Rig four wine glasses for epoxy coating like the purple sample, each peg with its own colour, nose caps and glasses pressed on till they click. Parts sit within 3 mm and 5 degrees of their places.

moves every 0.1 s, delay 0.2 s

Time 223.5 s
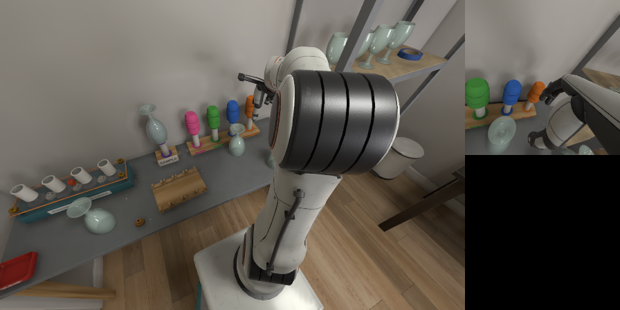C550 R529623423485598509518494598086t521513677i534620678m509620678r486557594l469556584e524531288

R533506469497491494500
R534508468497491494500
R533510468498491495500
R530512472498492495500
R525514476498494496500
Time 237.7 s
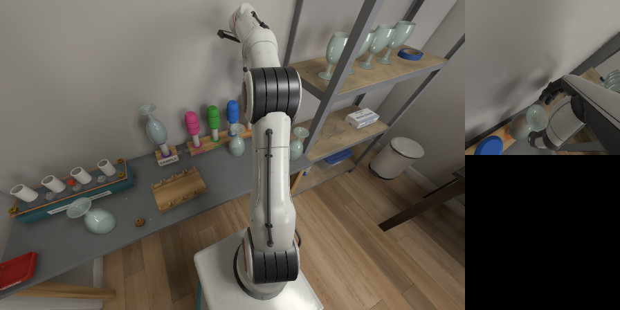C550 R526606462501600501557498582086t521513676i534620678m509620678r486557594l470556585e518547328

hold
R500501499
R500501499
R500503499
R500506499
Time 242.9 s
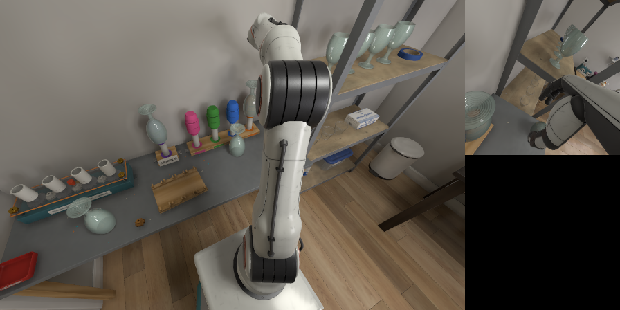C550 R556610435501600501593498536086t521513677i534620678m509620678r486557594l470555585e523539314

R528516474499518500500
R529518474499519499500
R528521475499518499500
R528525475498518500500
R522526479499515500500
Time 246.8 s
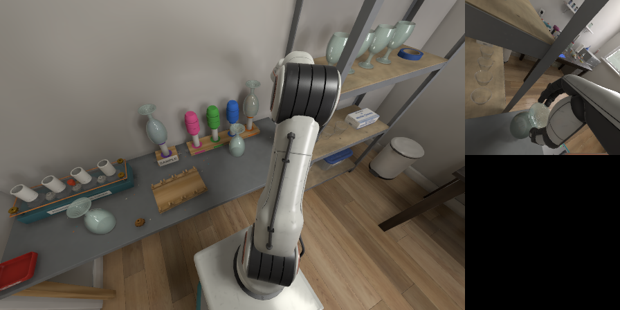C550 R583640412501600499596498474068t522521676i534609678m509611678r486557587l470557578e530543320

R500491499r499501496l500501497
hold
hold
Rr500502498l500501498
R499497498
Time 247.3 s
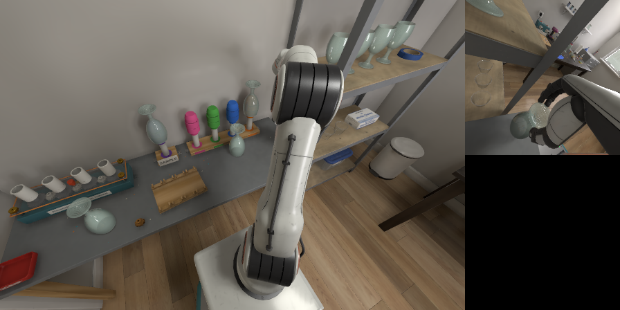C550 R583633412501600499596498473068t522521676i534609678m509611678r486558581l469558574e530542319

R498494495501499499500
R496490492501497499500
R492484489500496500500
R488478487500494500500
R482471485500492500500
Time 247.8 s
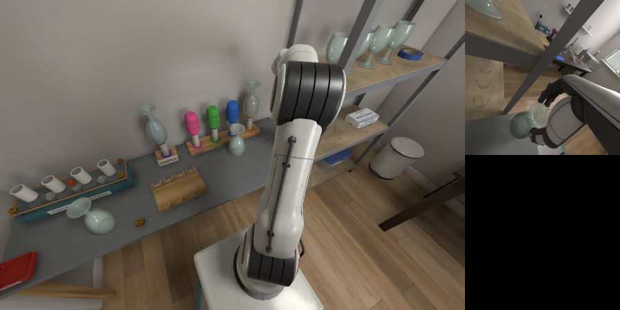C550 R583632410502600500597498476068t522521676i534609678m509611678r486560580l469559572e529540316

R476466486499490500500
R468463490499487500500
R463463495500485501500
R459463500500484501500
R457464505499483501500
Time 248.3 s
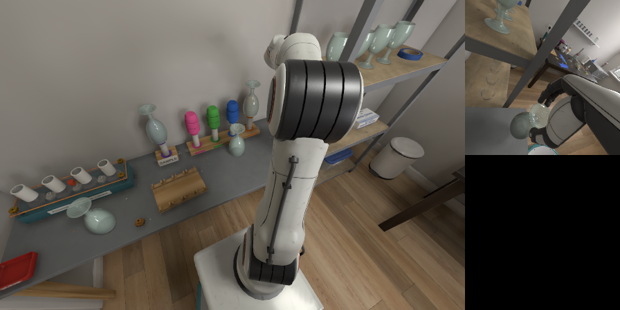C550 R571616404503600500600497493067t522521676i534608678m509611678r486560580l469559572e525534301

R455467510499483501500
R455470513500483501500
R455471517500482501500
R455473520500481501500
R455475523500481501500
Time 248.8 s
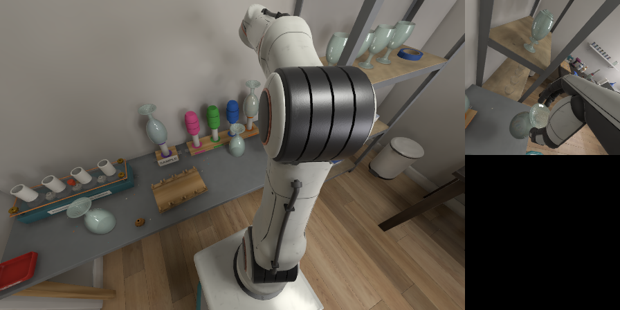C550 R548598408502600500597498524067t522521676i534608678m509611678r486560580l469559572e521531292

R456477526501482501500
R457479529501482501500
R458482531501483501500
R460484534501484502500
R462486537501484502500
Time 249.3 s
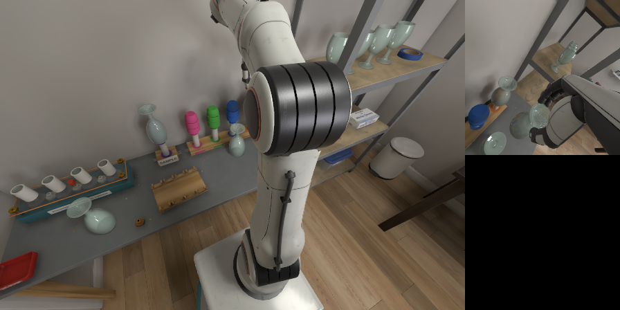C550 R524585421503600500583498556067t522521676i534608678m509611678r486560580l469559572e518533297

R468490538501486501500
R475494536501488501500
R482498532501491502500
R488500527502493501500
R494501521502495501500
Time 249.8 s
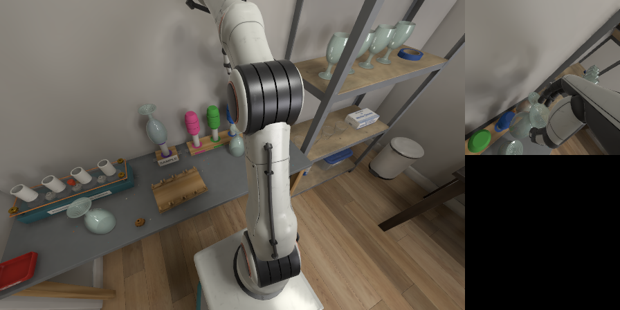C550 R505579440502600500564499577067t522521676i534608678m509612678r486560580l469559572e512540315

R498500514502497501500
R500500507
R500499502
hold
hold
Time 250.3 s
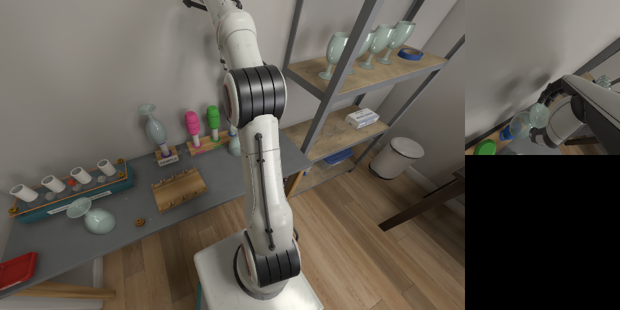C550 R501580450501600501558498582067t522521676i534608678m509612678r486560580l469559572e510545323

hold
hold
R501504499499500500500
R502510500498500500500
R502516501498500500500
R502518500498500500500
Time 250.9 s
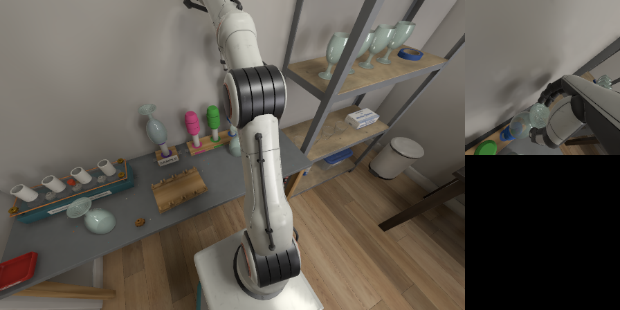C550 R501582451501600500558499582067t522521676i534608678m509612678r486560580l469559572e510545323

R501522499
R501524499
R500525499
R501525499500500500500
R501525498
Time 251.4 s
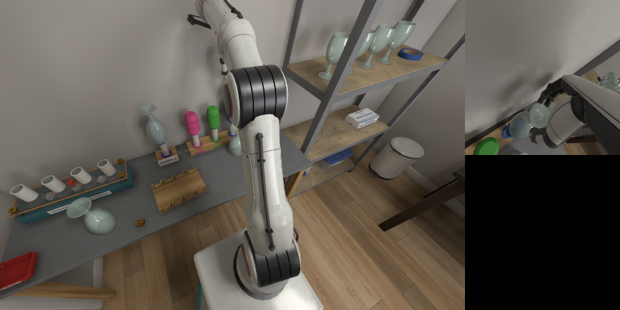C550 R501594451501600498558501582067t522521676i534608678m509612678r486560580l469559572e510545323

R501523498
R500518499
R500513499
R500509499
R500505499
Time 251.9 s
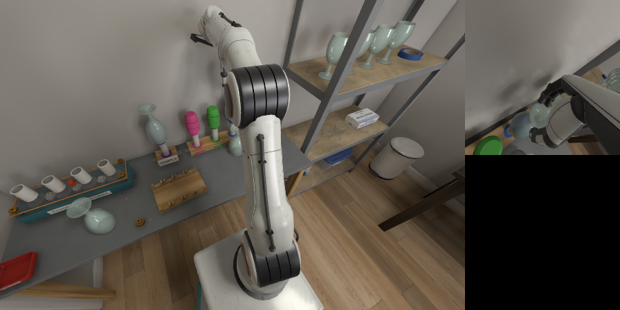C550 R501607451501600498558501582067t522521676i534608678m509612678r486560580l469559572e511544322

R501502499
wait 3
Rt501513499i499495500m500493499
R500500498t501500500i500499500m500499500
Rt500499500i500501500m500501500
R501500499t500499500i500502500m500502500
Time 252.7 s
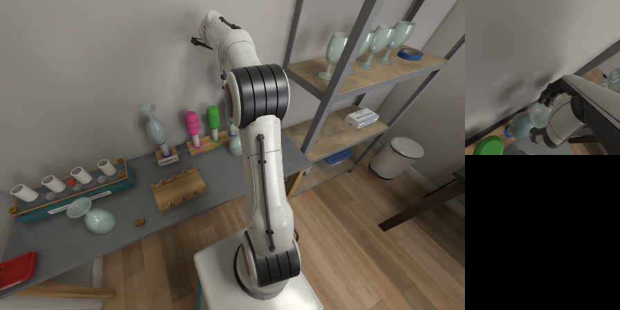C550 R501609451501600498558501582068t522521677i534608678m509612678r486560580l469559572e511544322

Rt500499500i500503500m500503500
R501498499t500498500i500503500m500503500
R500494498501500500500t499495500i500507500m500505500r500500504l501498505
R500488497502500500500m500503500r500498505l500498504
R501486496503499501500t500498500r500496507l501497508
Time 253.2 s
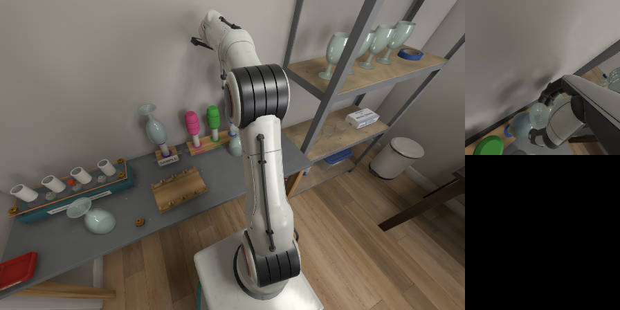C550 R501609451501600498558501582075t522518677i534612678m509615678r486560580l469559572e511544322

R501488496t500505500i500496500m500497500r500498511l501498509
R501492497501500500500t500511500i500490500m500491500
R500498499t500513500i500488500m500488500
R500501500t500511500i500488500m500488500
Rt500510500i499489500m500488500
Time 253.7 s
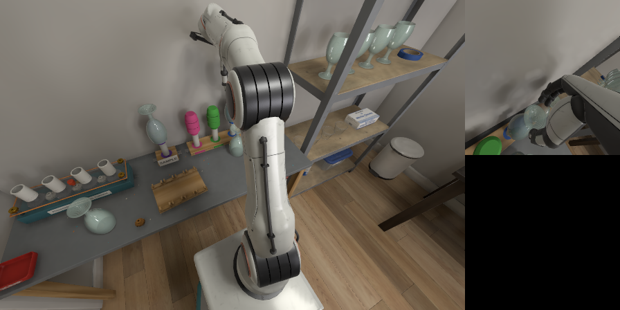C550 R501604450501600501557499582068t521522677i534610678m509612678r486557593l470555584e511542319

Rt500508500i500495500m500495500
R500500498t500502500i500496500m500495500
Rt500503500
Rt500503499i499497500m500496499r500500499
R501500499t500501500i500499500m500499500r500499500
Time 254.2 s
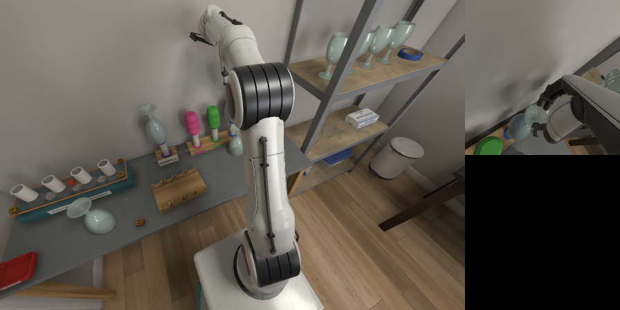C550 R501605450501600501557499582044t522533677i534598678m509599678r486557594l470556584e511542319

Rt500501500r500500501
Ri500501500r500500501
R500500499
R500503499
R500506499
R501508499
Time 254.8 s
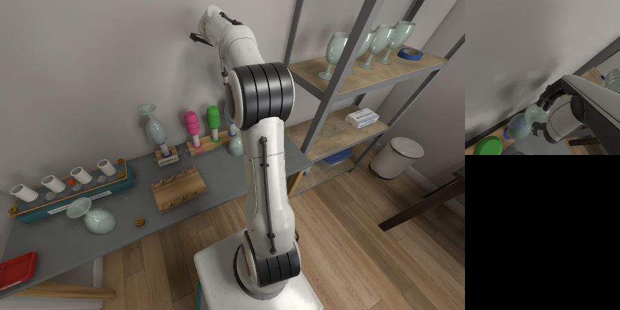C550 R501605450501600501557499582041t522535677i534597678m509597678r486557594l470556584e511542319

R501512499
R501516500
R501520500
R501523499
R501526499
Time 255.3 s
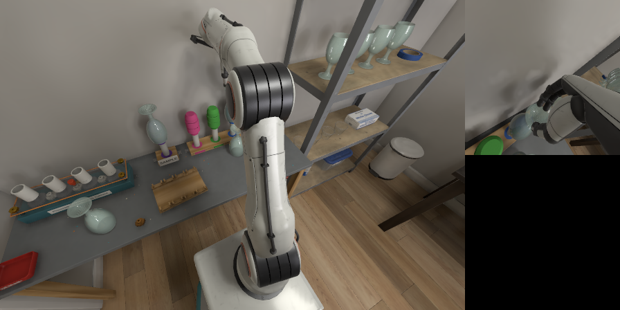C550 R501606451500600502557499582041t522535676i533597678m509597678r486557594l470556584e511542320

R501527500t499501501
R501526500t500503500i500498500m500499500r500500499
R501522500t500508499i500496499m500496499r500500496l500500497
R500517500t501514497i499493498m500494498l501501496
R500509500r500500496
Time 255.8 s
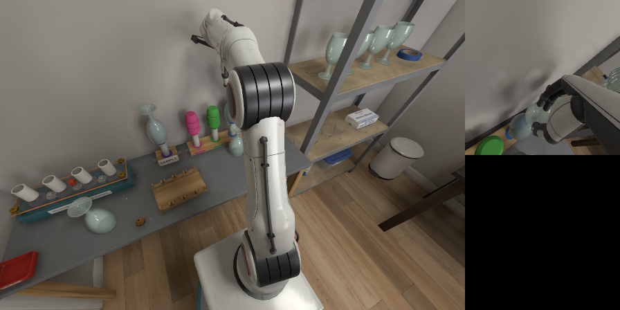C550 R501606451499600502557499582041t522535676i533597678m509597677r486557594l470556584e511542320

R502501501t500509499i500497500r500500497l501501497
R502494501t500496501i501506501m500506501r500500499l501500500
R501490499t499477503i501520502m500519502r500500502l500500502
R500492498t499467502i501527501m500527502r500500503
R500498497t499473501i500522500m500522501r500500503l500500503
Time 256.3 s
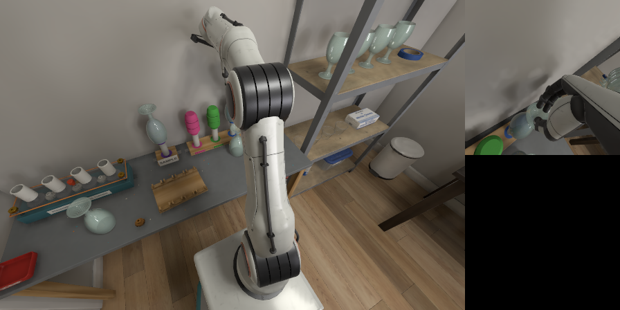C550 R501606450500600500557500582024t522547674i533592677m509592676r486557589l470557580e511542319

R500501498i500511500r500500503
Rt500495500l500499502
R500501499
hold
R500501499
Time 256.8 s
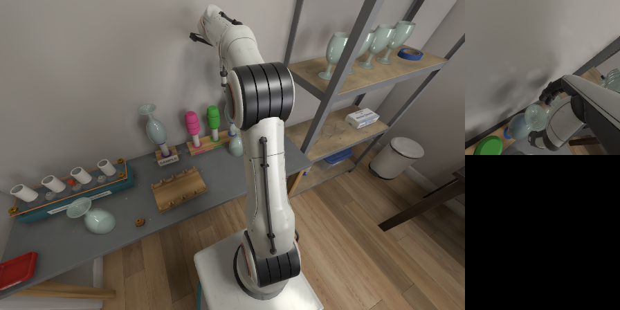C550 R501605450501600501557499582085t521513676i534620678m509620678r486557593l470556584e511542319

R501501499
R501501499
R501501499
hold
R500501499
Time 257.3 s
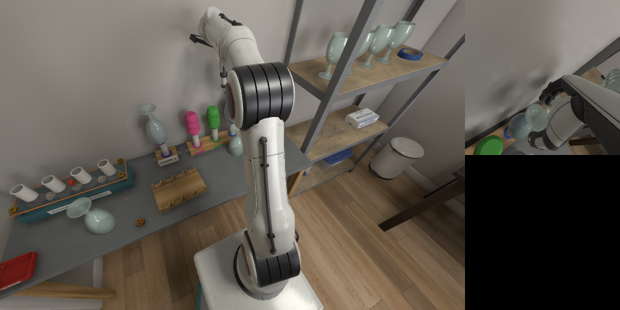C550 R501606450501600501557499582086t521513676i534620678m509620678r486557594l470555584e511542319

R500503499
R500506499
R501507499
R501507499t500504500i500497500m500497500
R501504499t500507500i500495500m500495500
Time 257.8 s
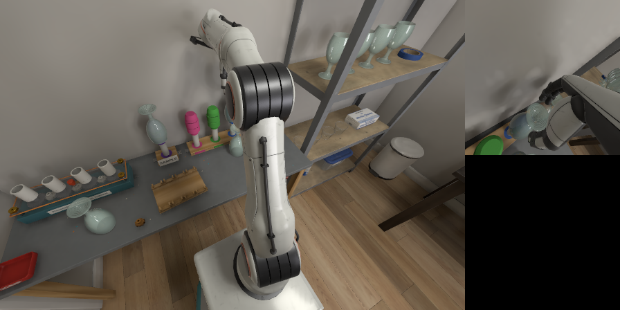C550 R501608450501600501557499582086t521513676i534620678m509620678r486557594l470555584e511542319

R500501499i500495500
Rt500505500i500495500m500495500
Rt500504500i500495500m500495500
Ri500495500m500495500
Rt500499500i500499500m501500500
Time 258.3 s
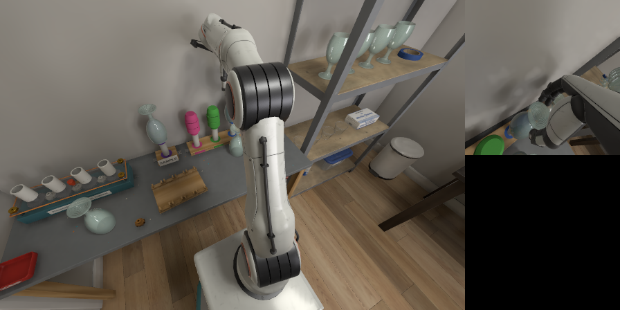C550 R501610450501600501557499582074t521519676i534614678m509615678r486557594l470555584e511542319

Rt501509499i499497499m500497499r500501498l500500499
Rt501518498i499493499m500493498r500500496l501500496
Rt502525497i499489499m499489498r500500496l501501496
Rr500500496l501501496
R501495499t501524497i499487499m500488498r500500496l501501496
R501492499r500500496
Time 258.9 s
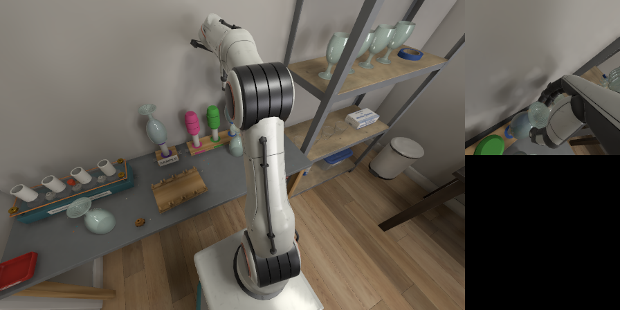C550 R501610450501600501557499582069t521522676i534612678m508612677r486557590l470556581e511542319

R500488499m500487497r500501496l500501497
R500487499r499501496l500501497
R500490499
Rt502524496r499501496l500501497
hold
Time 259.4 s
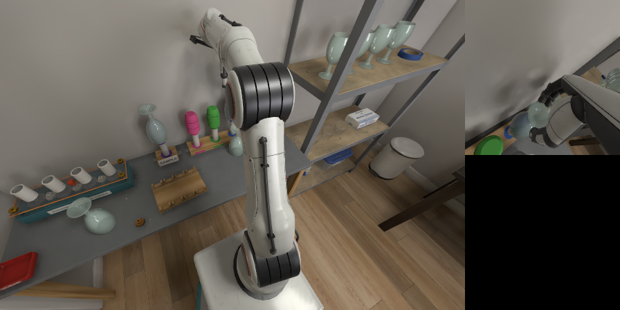C550 R501606450501600501557499582068t521522677i534611678m508612678r486558584l470558575e511542319

hold
Rr500502498l500501499
R501499499
R501501499
R501503499
R500504498
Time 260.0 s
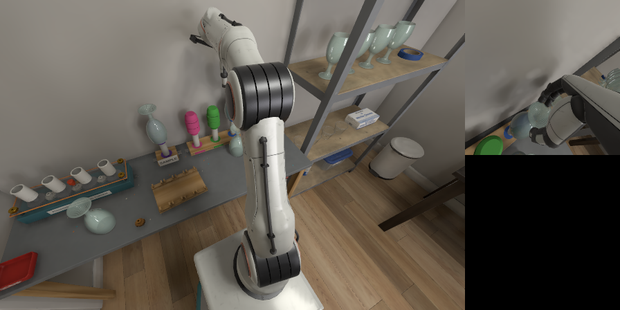C550 R501606450501600501557499582068t521522677i534611678m508612678r486560580l469559572e511542319

R500506498t501512499i499494500m500494499
R500505499t500499500i500499500m500499500
R501502500i500501500m500501500
Rt500499500i500502500m500502500
Rt500499500i500503500m500503500
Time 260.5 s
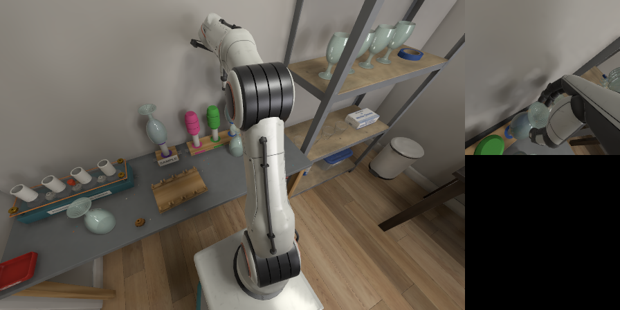C550 R501610450501600501557499582071t521520677i534612678m508612678r486560580l469559572e511542319

Rt500498500i500503500m500503500
R500496498t500494500i500505500m500506500r500500504l501497503
R500490498t500496500m500504500r500498505l500498504
R499484497r500497511l501497508
R497480494r500498508l500500505
R493480486t500498500i500502500m501502500r500499506l501499503
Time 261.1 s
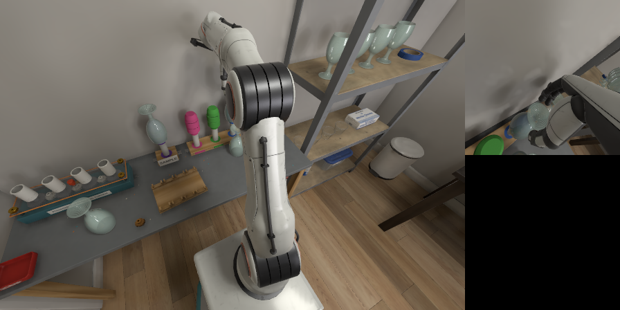C550 R501608450501600501557499582082t521515677i534618678m508619678r486559583l469557575e511542318

R488481475r500500503l501500502
R486487464r500500503l501500502
R487495455l500500502
R490507451l500500503
R496519452
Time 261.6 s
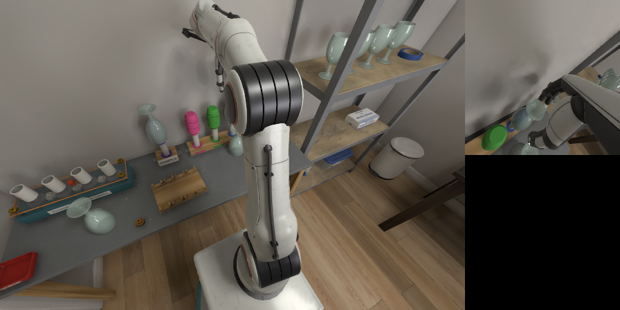C550 R496599440501600502557498582086t521513677i534620678m509620678r486557592l470556581e512537309

R503530458
R509538466l501499501
R514543478
R518545490499501500500
R519541501
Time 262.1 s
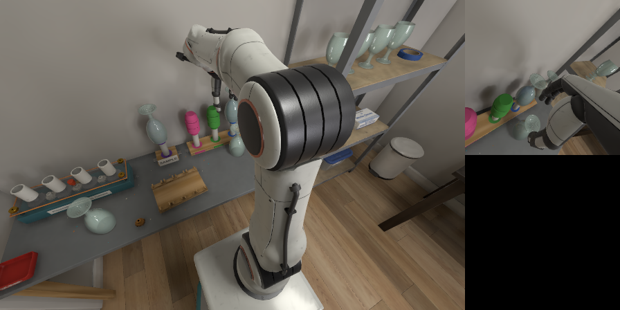C550 R495611417501600502557498582086t521513677i534620678m509621678r486557594l470556584e517531290

R518533508
R515524511
R510515511
R506508507
R503502502
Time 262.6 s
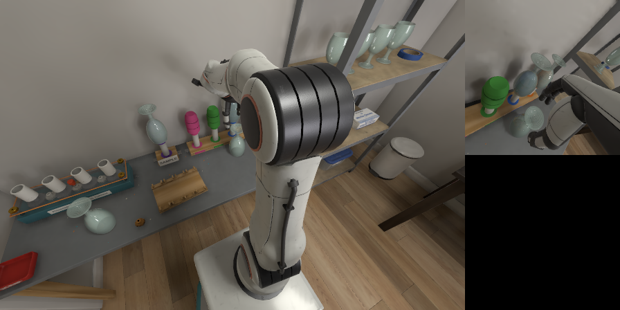C550 R504631417501600501557499582087t521513677i534620678m509621678r486557594l470555585e517532294

hold
hold
hold
R501505498
R502512497
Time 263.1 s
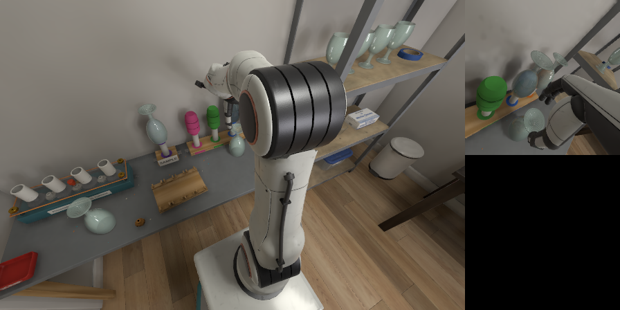C550 R506633419501600501558498582087t521513677i534620678m509621678r486557594l470555585e516532296

R503518497
R503519497t500502500i499498500m500497500
R501516498t500504500i499496500m500495500
R500512499t500504500
R500506499t500504500i500496500m500495500
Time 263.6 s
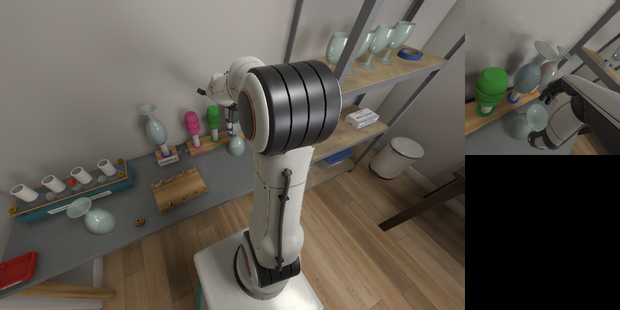C550 R507641418501600501557498582085t521513677i534619678m509619678r486557594l470555585e516533297

R501501499t500504500i500496500m500495500
Rt500504500i500495500m500495500
Rt500504500i500495500m500501500
Rt500499500i500495500
Rt500500499i500499500m500499500
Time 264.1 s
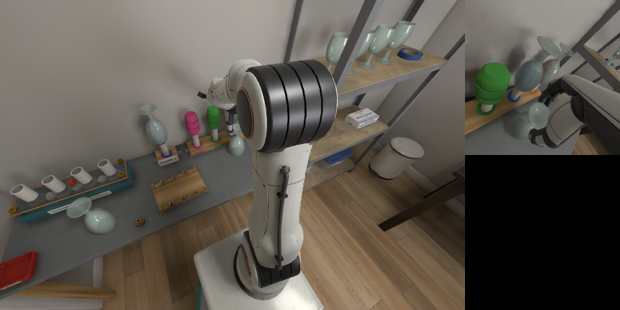C550 R507644418501600501557498582072t521519677i533612678m509613678r486557594l470555585e516533299

Rt501509499i500496499m500493499r500500498l500501498
Rt501519498i499492499m499489498r500500496l500500496
R500495499t501524497i499488498m499488497r500500496l501500496
R500489499r500500496l501501496
R500481500t501524496i499486498m500487497r500500496l501501496
R501476500r500500496
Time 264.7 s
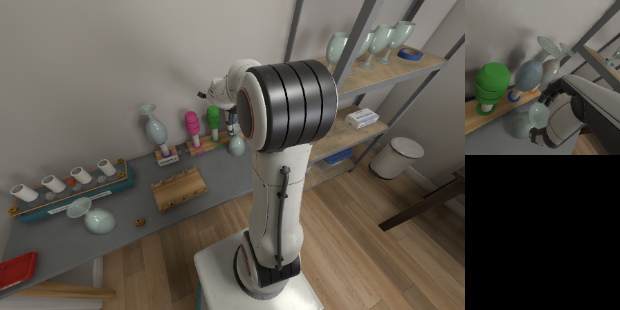C550 R507643418501600501558498582069t521521676i533610678m509612678r486557590l470555581e516533298

R501477499r500501496l500501497
R501484499r500501496l500501497
R500491500
Rr499501496l500501497
hold
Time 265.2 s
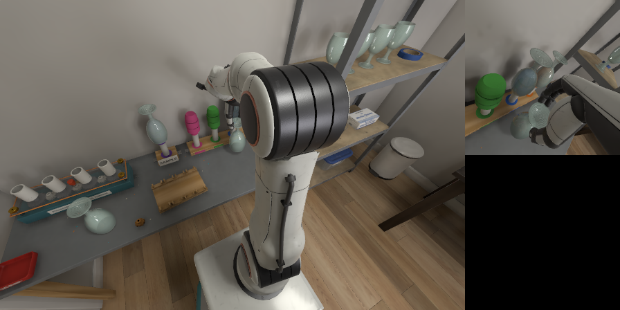C550 R507634418501600502557498582068t521521676i534610678m509611678r486557584l470557576e517532295

hold
Rr500502499l500501499
hold
R501498499
Rr499502499
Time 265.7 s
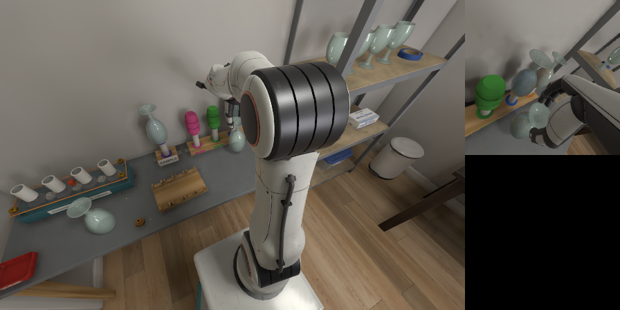C550 R507633418501600501558498582068t521521676i534610678m509611678r486558580l469559573e517532295

hold
hold
R499494497
R497489494
R493483491
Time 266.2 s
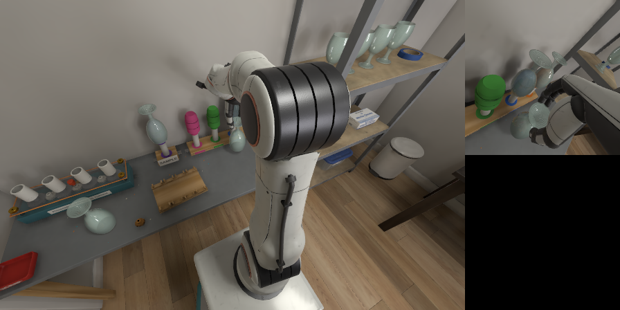C550 R507633418501600501558498582068t521521676i534610678m509611678r485561580l469559573e517532295

R490478489
R486470488
R483465488
R478459491
R475454494
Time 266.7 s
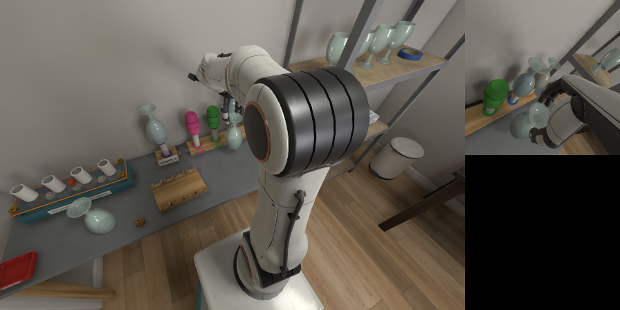C550 R501622413501600502558498582068t521521676i534610678m509611678r485561580l469559573e518531288

R473452498
R472453502
R472454508
R472455512
R473458518
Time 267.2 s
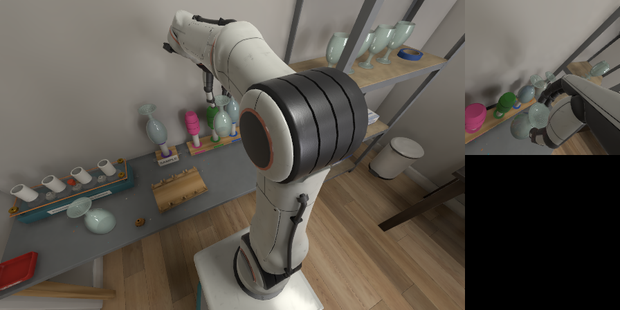C550 R487598412501600502558498581068t521521676i534609678m509611678r485561580l469559573e517531287

R475463522
R482471526
R487478527
R494487528
R499495527
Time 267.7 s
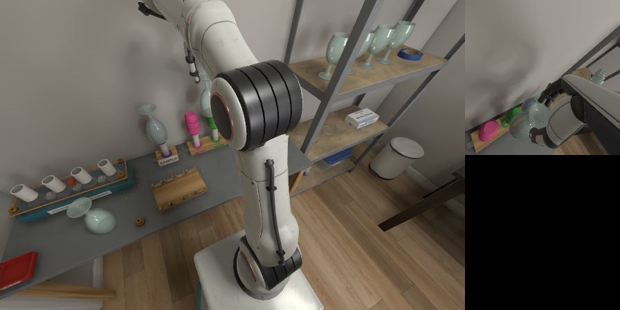C550 R474578424501600501558498581068t521521676i534609678m509611678r485561580l469559573e508535302

R504502525
R507506521
R508507515
R507505509
R504502504
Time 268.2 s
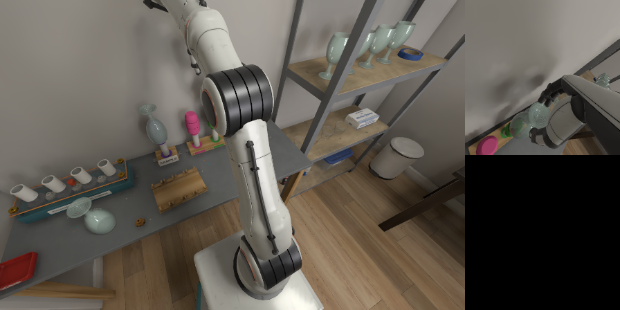C550 R475579437501600501558499582068t521521676i534609678m509611678r485561580l469559573e502542316

hold
hold
hold
hold
hold
R501504498499500500500
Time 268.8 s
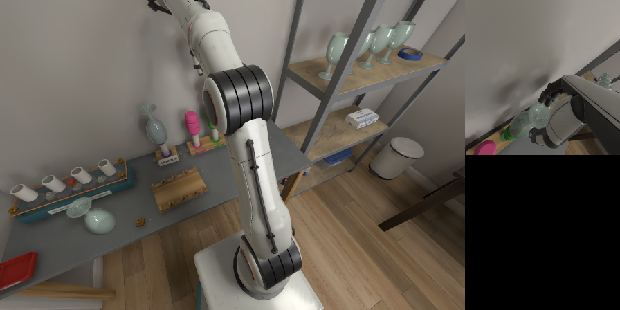C550 R476580439501600501558498582068t521521676i534609678m509611678r485561580l469559573e503543317

R502512498
R502519499499500501500
R502523498499500501500
R501527498499500501500
R501529499
